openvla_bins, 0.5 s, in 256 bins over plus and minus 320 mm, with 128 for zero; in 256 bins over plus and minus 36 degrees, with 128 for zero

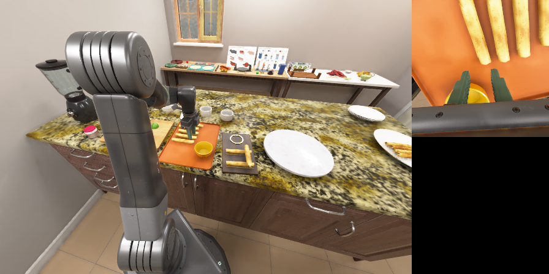R -77 -15 744, 1 74 67, 40 -62 68, 32. Base. Head -42 42. Camera 643, 0 -74 -67

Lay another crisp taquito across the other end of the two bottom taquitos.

111 134 143 128 100 102 74 128 128 128 128 128
